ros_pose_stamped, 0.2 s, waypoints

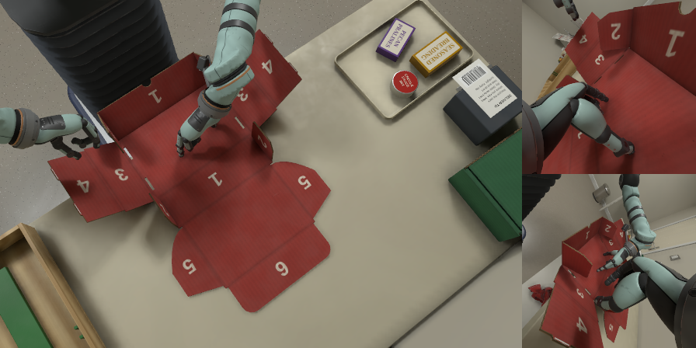R 437 -178 136, 33 -1 -94, 9 100 2, 14, tips 12 21 104, 13 58 105, 5 37 63. L 495 12 12, 1 -2 -100, -16 99 -2, 58, tips 13 10 102, 13 -84 105, 5 -37 62. Base. Camera 863 -96 966, -23 17 -96, 59 81 1
right_pose: {position: {x: 0.4372, y: -0.1781, z: 0.1360}, orientation: {x: 0.044, y: 0.985, z: 0.003, w: 0.168}}
right_gripper: {position: 0.0143}
right_thumb: {thumb_x: 0.0124, thumb_y: 0.0205, thumb_z: 0.1042}
right_index: {index_x: 0.0126, index_y: 0.0582, index_z: 0.1050}
right_middle: {middle_x: 0.0053, middle_y: 0.0366, middle_z: 0.0628}
left_pose: {position: {x: 0.4946, y: 0.0115, z: 0.0118}, orientation: {x: -0.080, y: 0.997, z: -0.008, w: 0.003}}
left_gripper: {position: 0.0577}
left_thumb: {thumb_x: 0.0130, thumb_y: 0.0099, thumb_z: 0.1018}
left_index: {index_x: 0.0131, index_y: -0.0843, index_z: 0.1049}
left_middle: {middle_x: 0.0053, middle_y: -0.0366, middle_z: 0.0623}
base: {forward: 0.0000, left: 0.0000, turn_left: 0.000}

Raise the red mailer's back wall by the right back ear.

right_pose: {position: {x: 0.4871, y: -0.1604, z: 0.1327}, orientation: {x: 0.026, y: 0.980, z: 0.007, w: 0.198}}
right_gripper: {position: 0.0150}
right_thumb: {thumb_x: 0.0122, thumb_y: 0.0199, thumb_z: 0.1042}
right_index: {index_x: 0.0123, index_y: 0.0587, index_z: 0.1050}
right_middle: {middle_x: 0.0053, middle_y: 0.0366, middle_z: 0.0630}
left_pose: {position: {x: 0.4942, y: 0.0135, z: 0.0010}, orientation: {x: -0.082, y: 0.997, z: 0.000, w: 0.001}}
left_gripper: {position: 0.0427}
left_thumb: {thumb_x: 0.0146, thumb_y: 0.0065, thumb_z: 0.1030}
left_index: {index_x: 0.0137, index_y: -0.0739, index_z: 0.1070}
left_middle: {middle_x: 0.0053, middle_y: -0.0366, middle_z: 0.0624}
